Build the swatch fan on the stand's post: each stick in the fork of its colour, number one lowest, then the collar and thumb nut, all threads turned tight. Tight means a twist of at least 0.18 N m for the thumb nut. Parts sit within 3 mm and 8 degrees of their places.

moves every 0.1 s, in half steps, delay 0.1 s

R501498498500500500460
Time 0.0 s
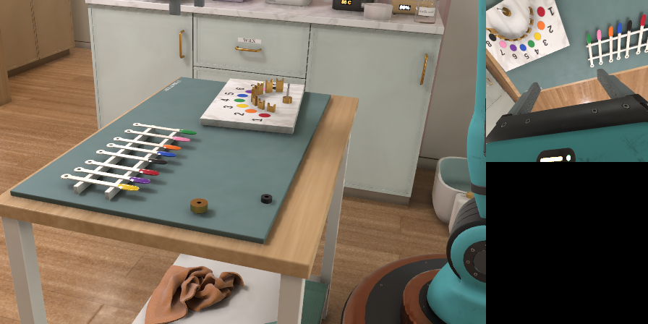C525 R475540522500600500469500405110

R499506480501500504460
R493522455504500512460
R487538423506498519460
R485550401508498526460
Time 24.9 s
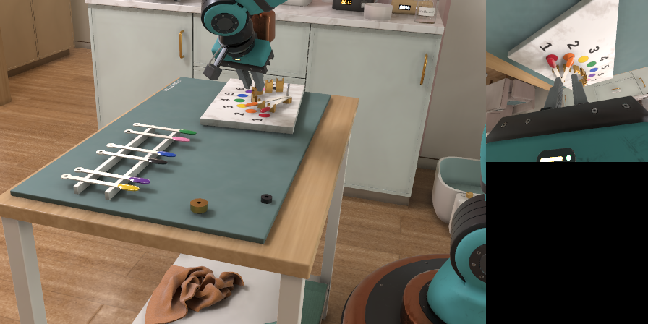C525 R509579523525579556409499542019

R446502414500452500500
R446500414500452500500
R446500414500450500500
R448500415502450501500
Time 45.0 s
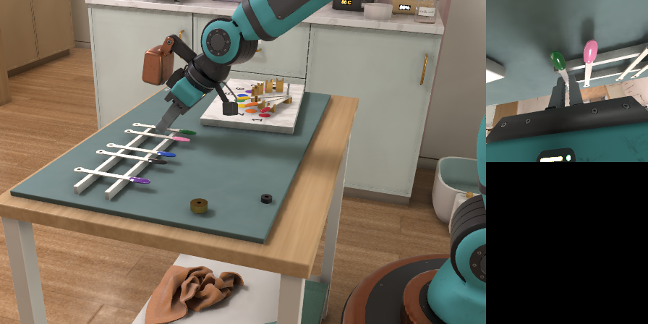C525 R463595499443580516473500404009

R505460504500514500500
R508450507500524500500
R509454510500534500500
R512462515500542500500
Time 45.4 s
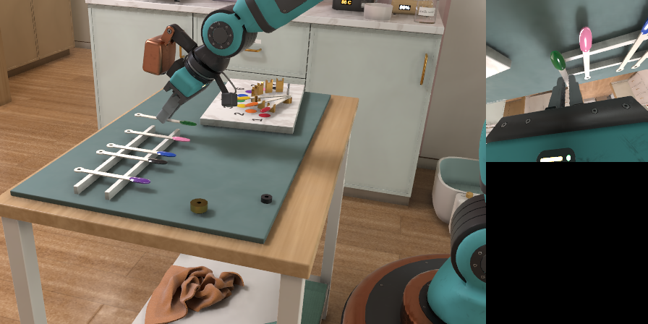C525 R464588500445580523462500408009

R515464518500548500500
R517464519502550501500
R518468519502550501500
R520470520502550501500
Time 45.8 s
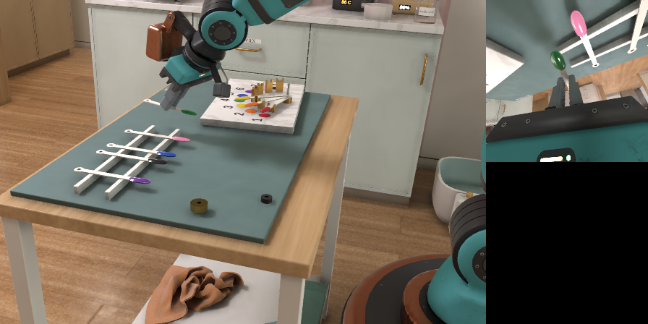C525 R466583503452580536440500420009

R522474521500548500500
R524476522500548500500
R525478524500548500500
R527482525500550500500
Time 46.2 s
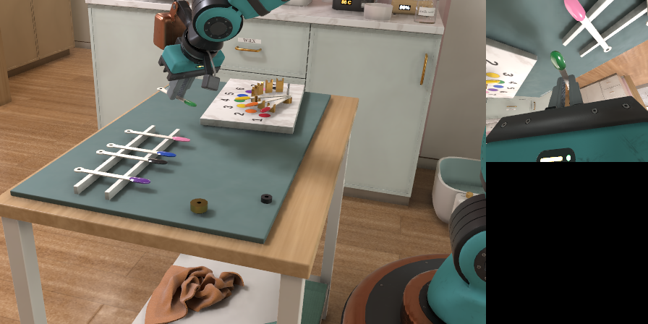C525 R470579507466580549418500443009

R529484525500548500500
R531488526500548500500
R534490525500548500500
R535492527501548498500
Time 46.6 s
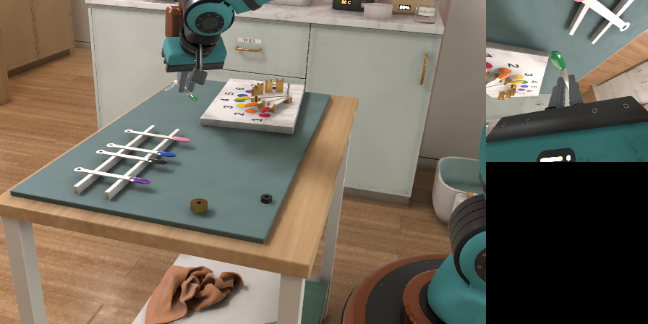C525 R475577512481580556405499469009

R535494527501548498500
R535496527501548498500
R537498528500548500500
R537496528502548501500
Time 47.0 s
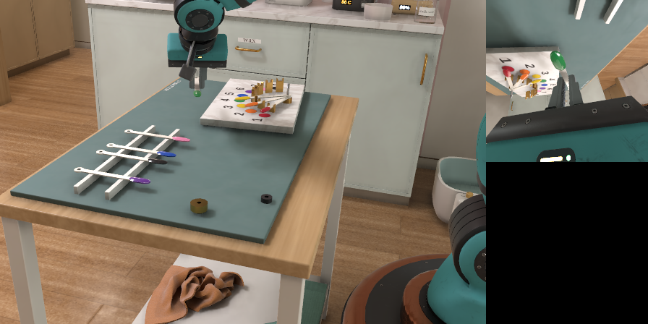C525 R481577516498580559400500497009

R537496528502550501500
R537498526501550498500
R537500526501548498500
R535498526501548498500
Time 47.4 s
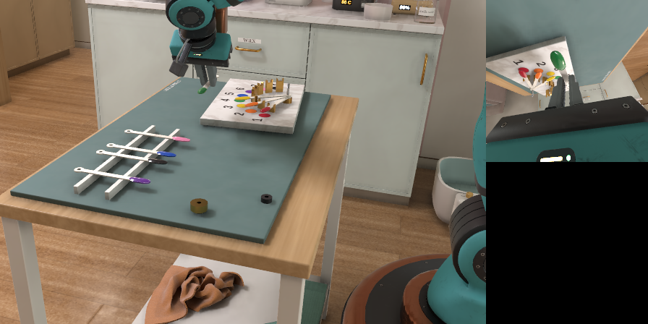C525 R487576521513580558403500522009

R535496526500548500500
R535498526500548500500
R536498524500548500500
R536496524501548498500
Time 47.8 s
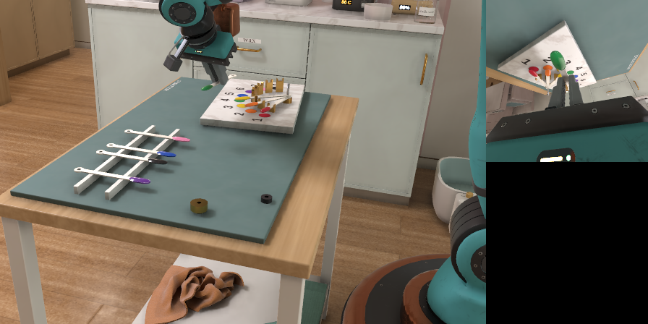C525 R492576525529580552413500549009

R536498524501548498500
R534498523501548498500
R535498521500548500500
R535498521500548500500
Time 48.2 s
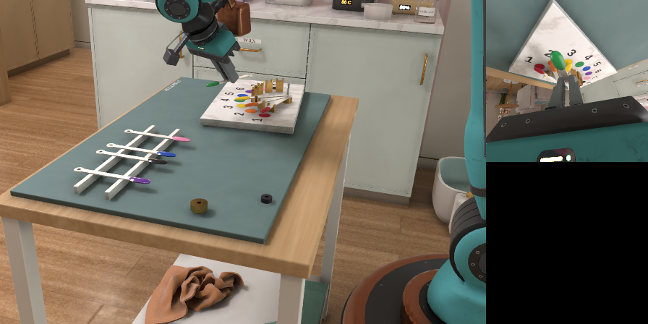C525 R499576529544580540433500574009

R535498521500548500500
R533498520500548500500
R533498520500548500500
R533500520500548500500
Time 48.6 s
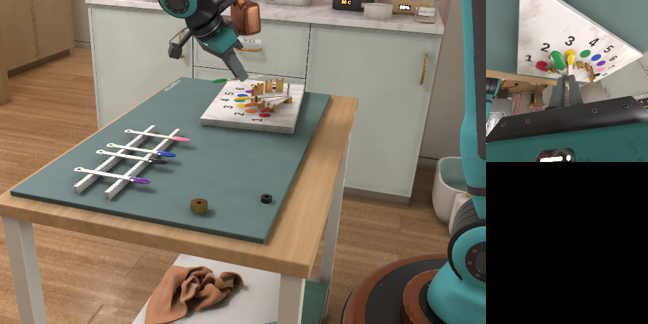C525 R505576533554580526456500590009

R532502522500548500500
R532506522499548497500
R530508522501548498500
R527510518500542500500
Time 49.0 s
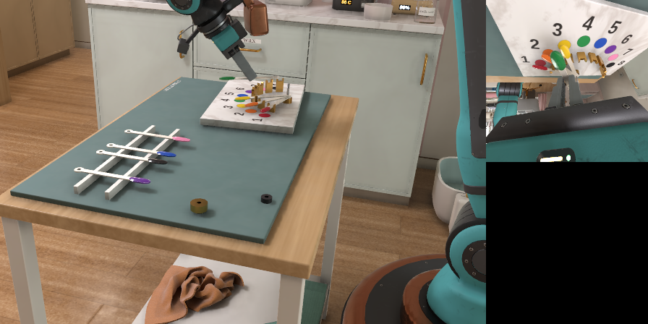C525 R510578537559580510484500599009

R522510515500536500500
R516506508500522500500
hold
hold
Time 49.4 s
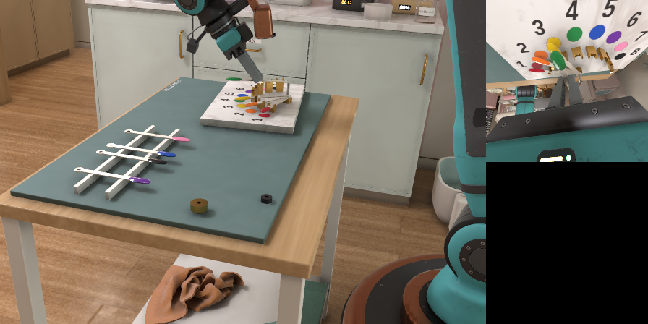C525 R513579539560580500500500600009

hold
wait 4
R509500512
R514502526
R520504539
